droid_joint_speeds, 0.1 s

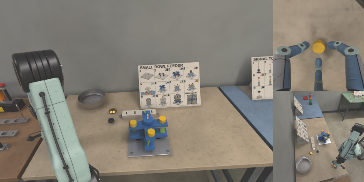R joints -38 11 124 -11 36 45, 283 236 37, 0 1 -100, 100 3 0, 51, tips 0 -34 147, 29 17 147, -29 17 147. Torso joints 160. Base. Camera -283 -193 718, 84 0 -54, -3 -100 -5

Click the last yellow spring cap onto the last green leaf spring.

[0.01, 0.11, 0.02, -0.04, -0.13, 0.04, 0.64, 0.000, 0.000, 0.000, 0.000, 0.000, 0.000, 0.000, 0.000, 0.000, 0.000, 0.000, 0.000, 0.00]
